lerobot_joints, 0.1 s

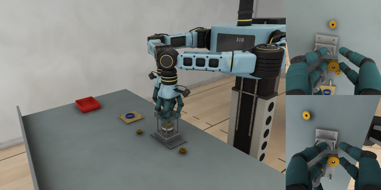R joints 89 22 -88 86 -91 91 56, 494 -51 143, -1 1 -100, -99 -14 0, 22, tips 19 -19 131, 19 19 131, -19 19 132, -19 -19 132. L joints 89 14 -87 68 -93 92 61, 550 45 143, 1 1 -100, 99 12 1, 21, tips 19 19 131, 19 -19 131, -19 -19 132, -19 19 131. Torso joints 713. Base. Camera 1025 622 530, -49 -79 -37, -83 55 -6
{"right_j1.pos": 88.9, "right_j2.pos": 22.2, "right_j3.pos": -87.9, "right_j4.pos": 86.5, "right_j5.pos": -90.9, "right_j6.pos": 91.4, "right_j7.pos": 56.3, "right_grip.pos": 19, "right_thumb_x.pos": 18.6, "right_thumb_y.pos": -19.1, "right_thumb_z.pos": 131.4, "right_index_x.pos": 18.6, "right_index_y.pos": 18.8, "right_index_z.pos": 131.0, "right_middle_x.pos": -18.6, "right_middle_y.pos": 19.1, "right_middle_z.pos": 131.5, "right_ring_x.pos": -18.6, "right_ring_y.pos": -19.4, "right_ring_z.pos": 131.6, "left_j1.pos": 88.8, "left_j2.pos": 13.6, "left_j3.pos": -87.3, "left_j4.pos": 67.6, "left_j5.pos": -92.8, "left_j6.pos": 91.7, "left_j7.pos": 61.0, "left_grip.pos": 19, "left_thumb_x.pos": 18.6, "left_thumb_y.pos": 18.9, "left_thumb_z.pos": 131.3, "left_index_x.pos": 18.6, "left_index_y.pos": -18.6, "left_index_z.pos": 131.3, "left_middle_x.pos": -18.6, "left_middle_y.pos": -19.1, "left_middle_z.pos": 131.5, "left_ring_x.pos": -18.6, "left_ring_y.pos": 19.4, "left_ring_z.pos": 131.5, "t1.pos": 713.1, "forward.pos": 0.0, "left.pos": 0.0, "turn_left.pos": 0.0}

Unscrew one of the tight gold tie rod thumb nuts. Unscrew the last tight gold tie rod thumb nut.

{"right_j1.pos": 88.7, "right_j2.pos": 23.2, "right_j3.pos": -87.8, "right_j4.pos": 89.2, "right_j5.pos": -91.5, "right_j6.pos": 91.3, "right_j7.pos": 81.1, "right_grip.pos": 23, "right_thumb_x.pos": 18.6, "right_thumb_y.pos": -20.6, "right_thumb_z.pos": 131.3, "right_index_x.pos": 18.6, "right_index_y.pos": 21.4, "right_index_z.pos": 130.9, "right_middle_x.pos": -18.6, "right_middle_y.pos": 18.5, "right_middle_z.pos": 130.0, "right_ring_x.pos": -18.6, "right_ring_y.pos": -18.6, "right_ring_z.pos": 130.9, "left_j1.pos": 88.9, "left_j2.pos": 11.9, "left_j3.pos": -87.4, "left_j4.pos": 63.7, "left_j5.pos": -92.4, "left_j6.pos": 91.7, "left_j7.pos": 34.3, "left_grip.pos": 22, "left_thumb_x.pos": 18.6, "left_thumb_y.pos": 20.6, "left_thumb_z.pos": 131.2, "left_index_x.pos": 18.6, "left_index_y.pos": -20.7, "left_index_z.pos": 131.2, "left_middle_x.pos": -18.6, "left_middle_y.pos": -20.1, "left_middle_z.pos": 130.5, "left_ring_x.pos": -18.6, "left_ring_y.pos": 18.9, "left_ring_z.pos": 130.7, "t1.pos": 713.0, "forward.pos": -0.1, "left.pos": -0.1, "turn_left.pos": 0.0}
